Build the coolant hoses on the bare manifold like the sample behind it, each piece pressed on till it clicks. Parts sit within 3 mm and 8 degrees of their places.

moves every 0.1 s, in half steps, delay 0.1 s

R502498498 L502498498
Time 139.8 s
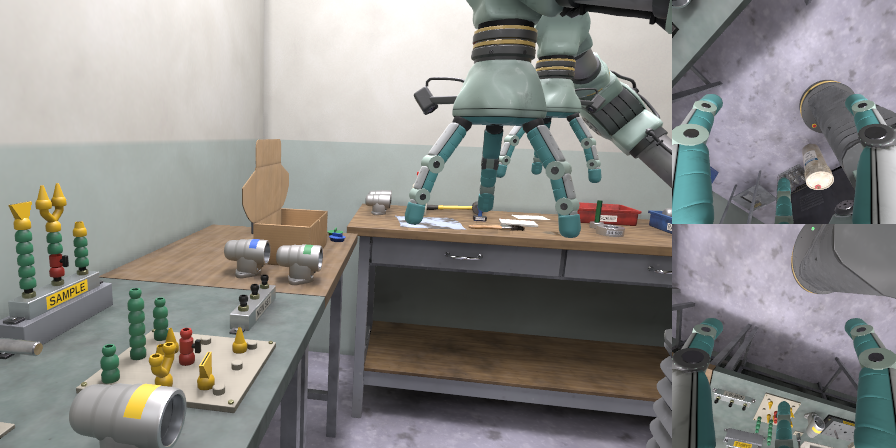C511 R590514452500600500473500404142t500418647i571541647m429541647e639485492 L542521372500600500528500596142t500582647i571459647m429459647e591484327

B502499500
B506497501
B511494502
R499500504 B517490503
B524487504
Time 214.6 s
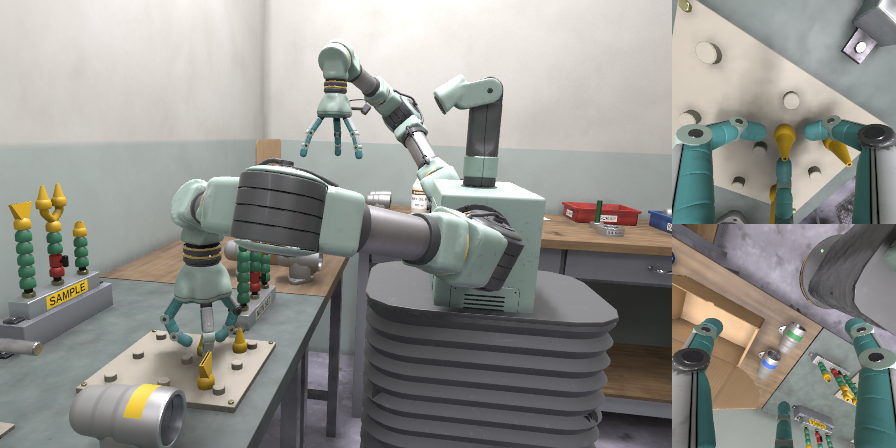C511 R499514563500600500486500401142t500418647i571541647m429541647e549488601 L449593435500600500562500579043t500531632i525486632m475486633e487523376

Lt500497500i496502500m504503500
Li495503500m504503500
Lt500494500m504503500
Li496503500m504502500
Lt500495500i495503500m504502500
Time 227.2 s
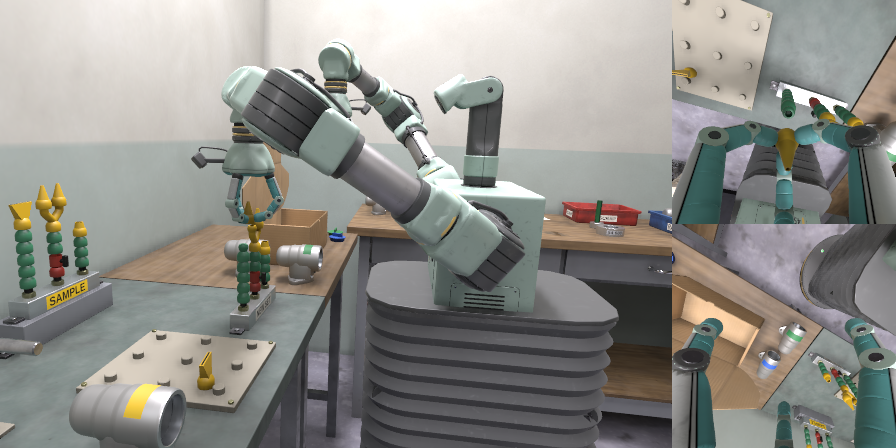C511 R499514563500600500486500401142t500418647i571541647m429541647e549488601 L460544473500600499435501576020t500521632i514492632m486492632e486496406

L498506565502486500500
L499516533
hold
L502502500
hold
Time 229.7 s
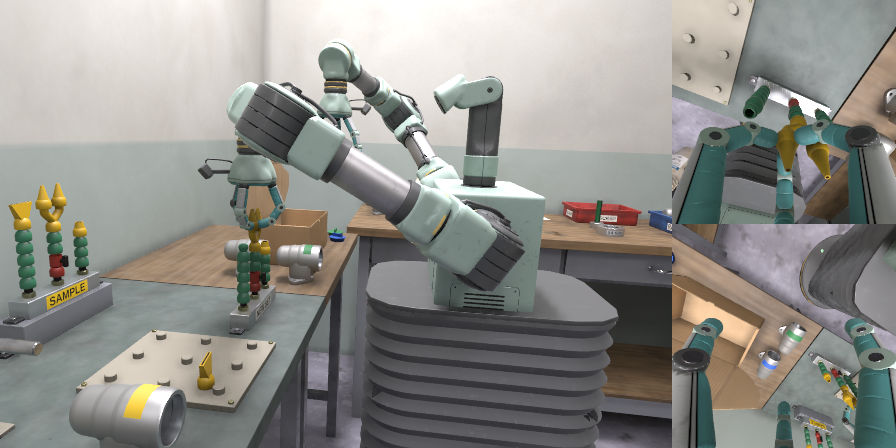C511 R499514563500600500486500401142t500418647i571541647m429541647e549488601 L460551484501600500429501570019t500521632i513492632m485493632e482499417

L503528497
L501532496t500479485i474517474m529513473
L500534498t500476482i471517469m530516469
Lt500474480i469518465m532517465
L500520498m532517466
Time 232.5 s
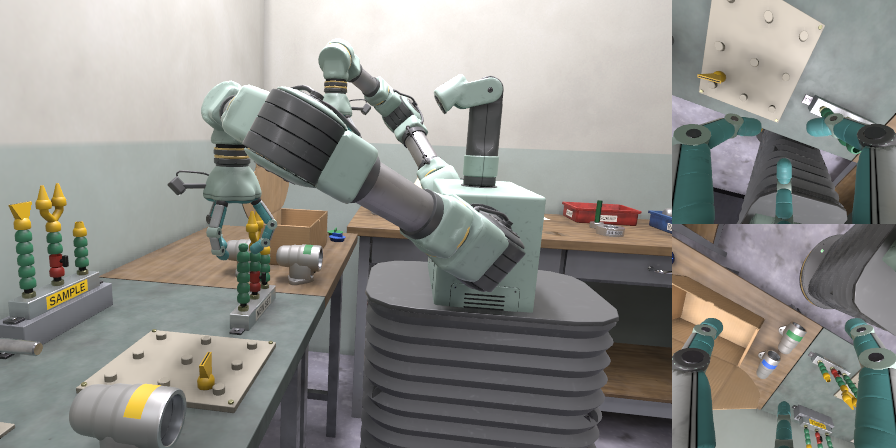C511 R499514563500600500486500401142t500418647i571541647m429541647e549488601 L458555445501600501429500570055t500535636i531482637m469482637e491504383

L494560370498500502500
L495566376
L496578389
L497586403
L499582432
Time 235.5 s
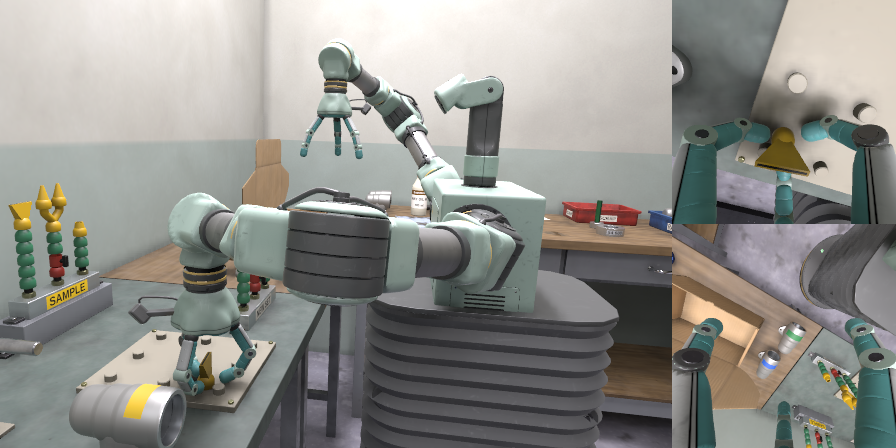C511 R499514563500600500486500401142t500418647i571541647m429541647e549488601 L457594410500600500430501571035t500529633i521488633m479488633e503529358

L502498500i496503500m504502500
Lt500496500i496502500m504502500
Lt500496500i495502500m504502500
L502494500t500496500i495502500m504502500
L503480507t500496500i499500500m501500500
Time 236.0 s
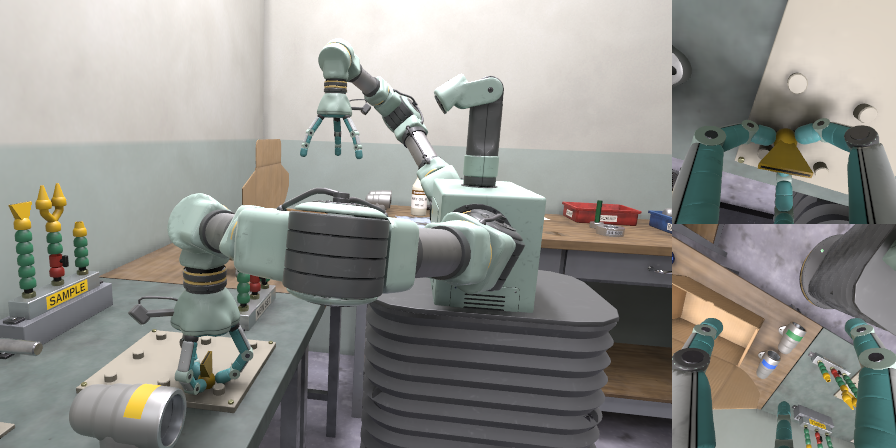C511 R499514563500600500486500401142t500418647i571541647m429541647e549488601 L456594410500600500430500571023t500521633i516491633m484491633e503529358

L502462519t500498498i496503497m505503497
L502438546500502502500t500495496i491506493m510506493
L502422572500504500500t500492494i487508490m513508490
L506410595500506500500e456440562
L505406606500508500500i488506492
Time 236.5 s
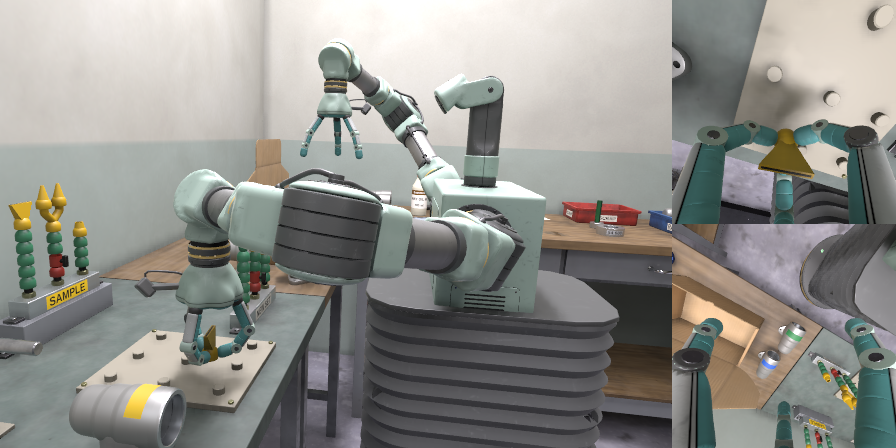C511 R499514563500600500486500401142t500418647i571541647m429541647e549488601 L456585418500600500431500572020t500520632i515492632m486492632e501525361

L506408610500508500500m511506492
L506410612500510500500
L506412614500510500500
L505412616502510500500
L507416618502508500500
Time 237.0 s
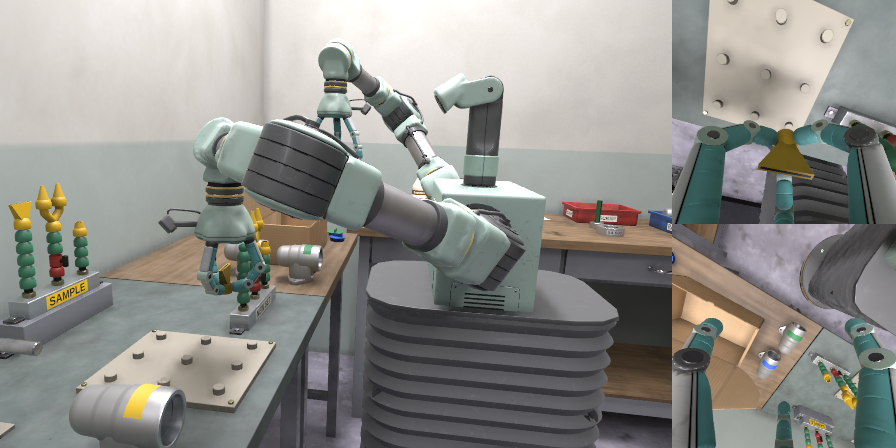C511 R499514563500600500486500401142t500418647i571541647m429541647e549488601 L457567440500600499435501576019t500520632i515492632m486492632e491512377

L507420618502508500500
L507426618500508500500
L506436614500508500500
L506460595
L505486571
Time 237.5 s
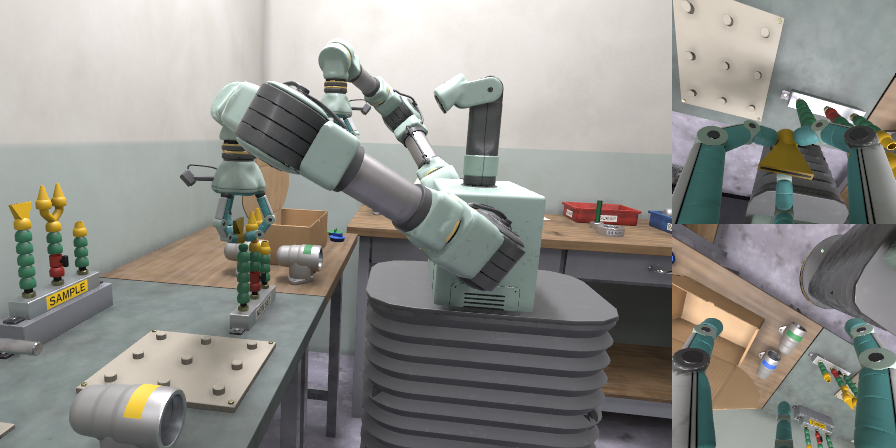C511 R499514563500600500486500401142t500418647i571541647m429541647e549488601 L458551465500600499440500580019t500520632i515492632m486492632e485500398

L504500540
hold
hold
hold
hold
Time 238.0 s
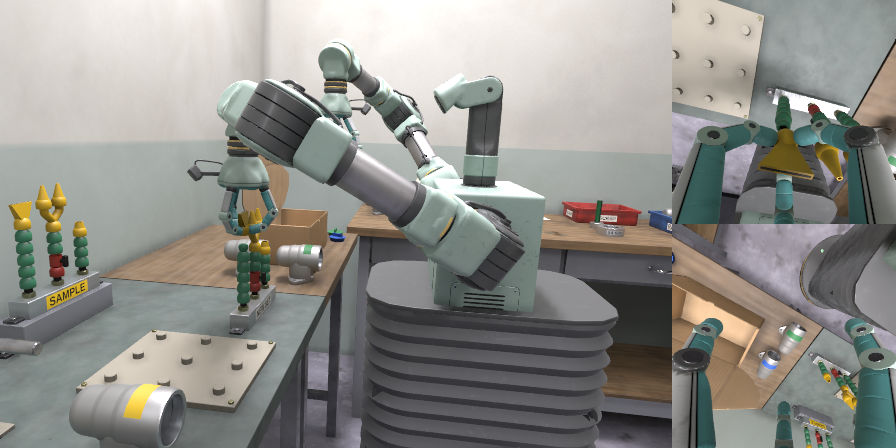C511 R499514563500600500486500401142t500418647i571541647m429541647e549488601 L458551472500600500441500580019t500520632i515492632m486492632e483499407

hold
hold
hold
hold
L503500495
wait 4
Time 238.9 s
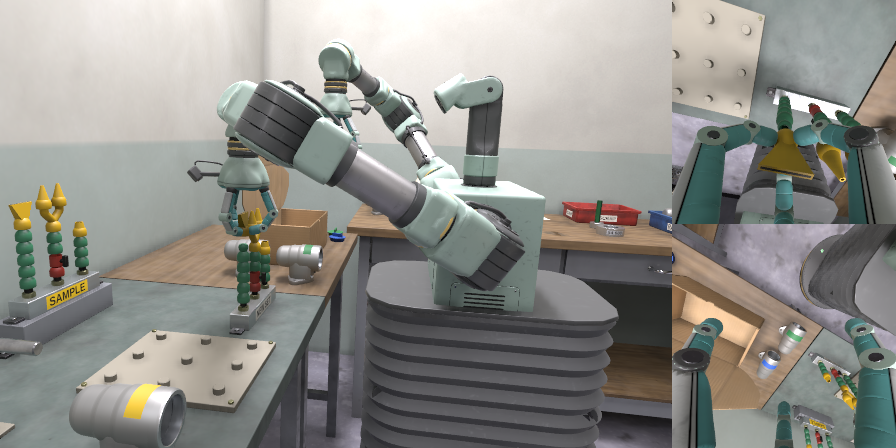C511 R499514563500600500486500401142t500418647i571541647m429541647e549488601 L458551472500600500440500580019t500520632i515492632m486492632e483499406

L503508497t500486491i480511484m520511484
L503518495t500478483i471516470m528516470
L503528495t500475480i469517465m530517465
L503530495m531517465
L503528497
L502528498
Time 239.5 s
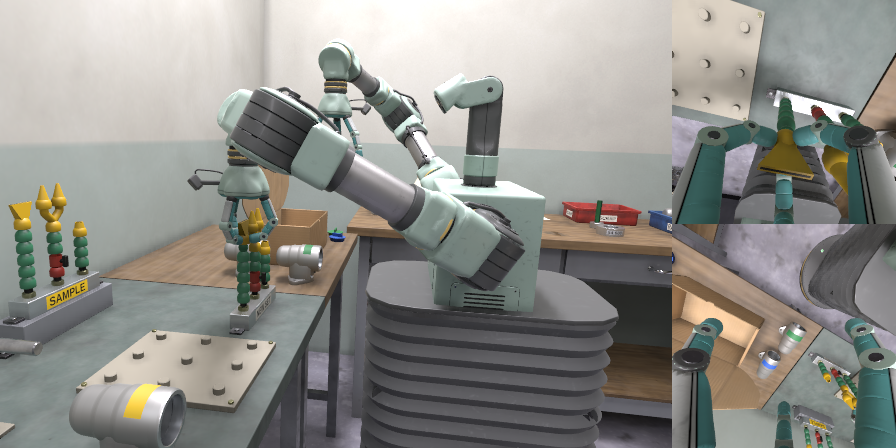C511 R499514563500600500486500401142t500418647i571541647m429541647e549488601 L458556471500600500440500580019t500519632i515492632m486492632e482502405

L502528498i469517464
L501528496
L501530496
L501536496
L501536494
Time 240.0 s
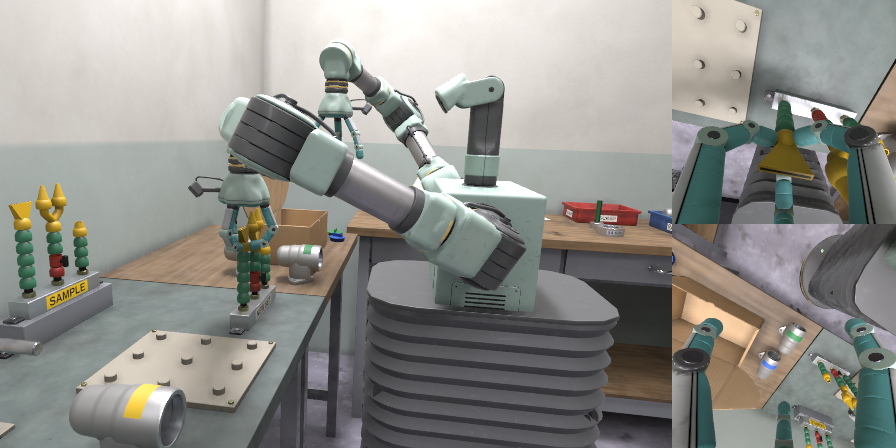C511 R500514563500600500486500401142t500418647i571541647m429541647e549488601 L458559472499600501440499580020t500519631i515491631m485491631e481504405

Li469518466m531518466
L501524494
L501512494
L501500496
L501492496
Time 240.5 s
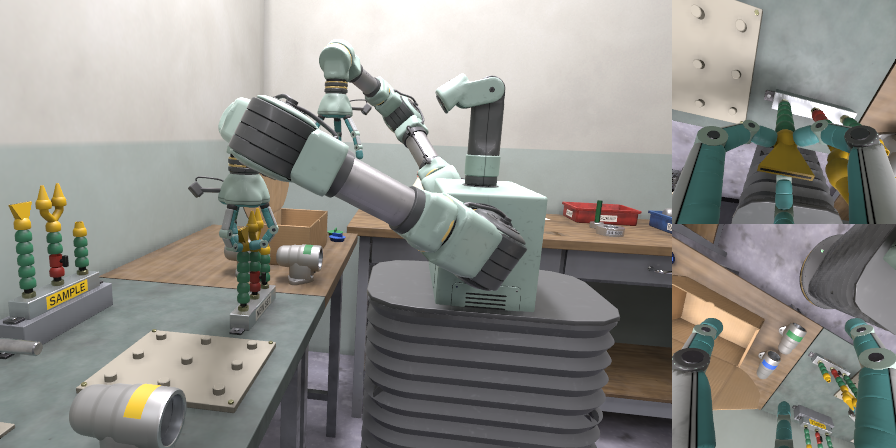C511 R499514563500600500486500401142t500418647i571541647m429541647e548488601 L458559471499600500440499580020t500519631i515492631m485492631e481504405

L503490497
hold
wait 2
L503494497t500486491i481511485m519511485
Lt500500499i499500500m501500500
L503478497t500501500i501499500m499499500
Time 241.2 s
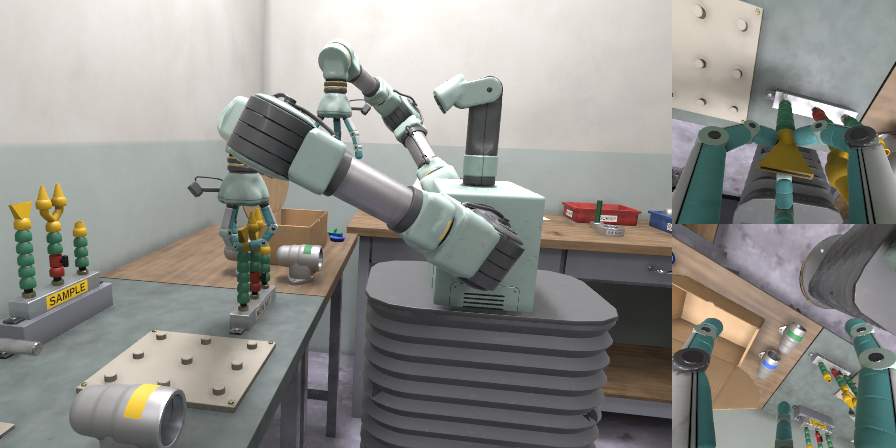C511 R499514563500600500486500401142t500418647i571541647m429541647e549488601 L458558471500600500441500580019t500519632i515492632m486492632e481503405

L503456495t500503500i502498500m498498500
L508430490t500503499i503498499m497498499
L519416480t500507500i507496500m493496500
L539414455t500512503i515492503m486492504
L560418431t500514509i522488511m482490512
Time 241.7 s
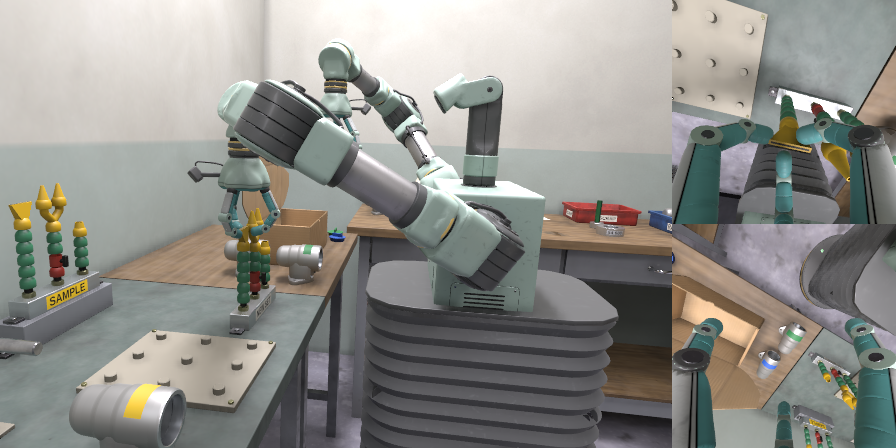C511 R499514563500600500486500401142t500418647i571541647m429541647e549488601 L459550470500600500440500580029t500524632i520489633m482490632e484498405

L577428411t500513511i515491511
L583434402i507496507
L584442400t500504504m497498502
L580450405
L567466421i499500500
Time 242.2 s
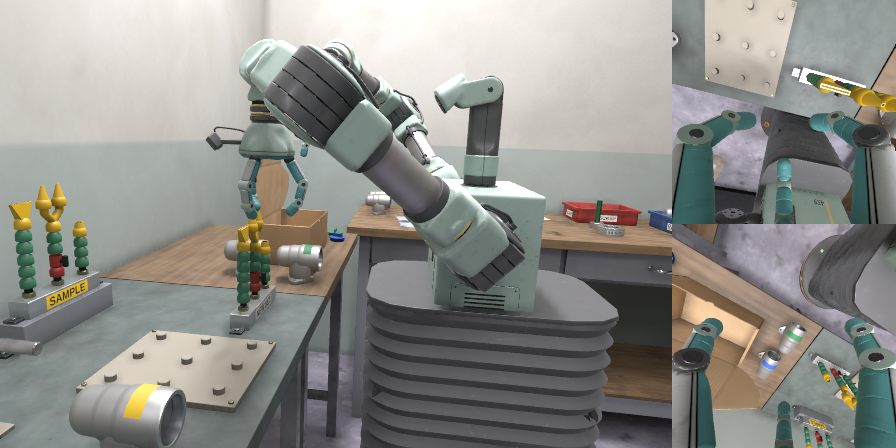C511 R499514563500600500486500401142t500418647i571541647m429541647e549488601 L473535454499600500441500580067t500541644i537479644m464479644e497491389

L552480440t500501500
L532492466
L516496485
hold
hold
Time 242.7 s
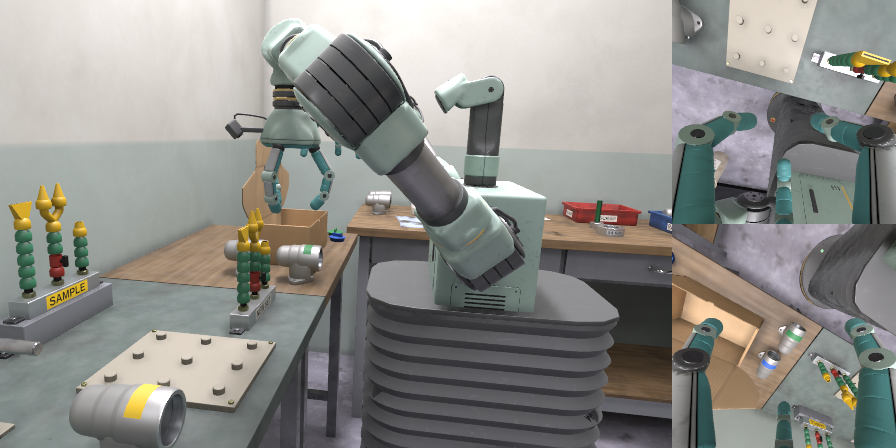C511 R499514563500600500486500401142t500418647i571541647m429541647e548488601 L483530442500600500441500580068t500542644i537479644m464479644e505491378

hold
L502498498
hold
hold
hold
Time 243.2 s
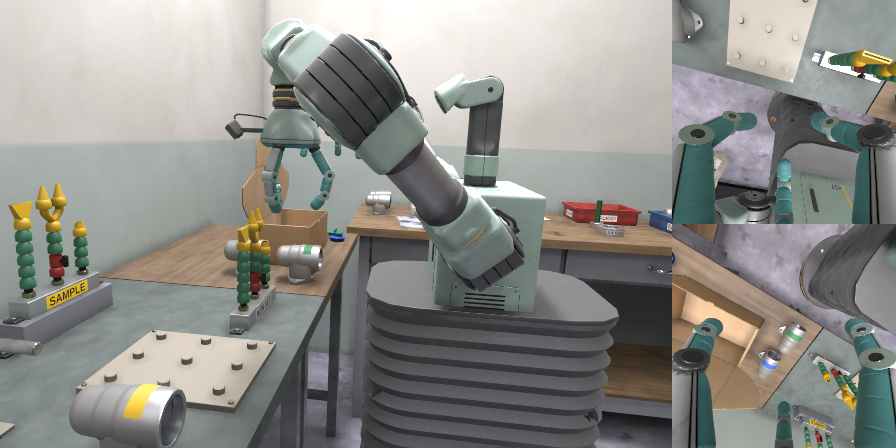C511 R499514563500600500486500401142t500418647i571541647m429541647e549488601 L483530442500600500441500580068t500542644i537479644m464479644e505491378

hold
hold
hold
hold
hold
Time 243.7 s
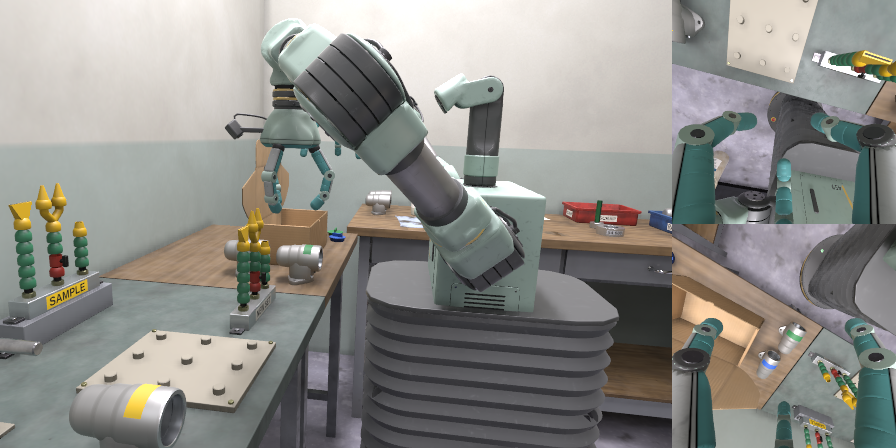C511 R499514563500600500486500401142t500418647i571541647m429541647e549488601 L483530442500600500441500580068t500542644i537479644m464479644e505491378

done
